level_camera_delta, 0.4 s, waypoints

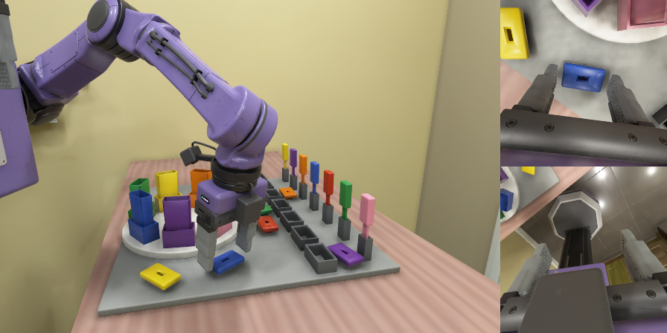R -272 -3 297, 0 100 0, -14 0 -99, 94. L -41 260 440, -14 98 15, 73 0 68, 66. Base. Camera 1174, 0 27 96, 100 1 0

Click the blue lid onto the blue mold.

R500500500 L500515500500500500500 B500500500
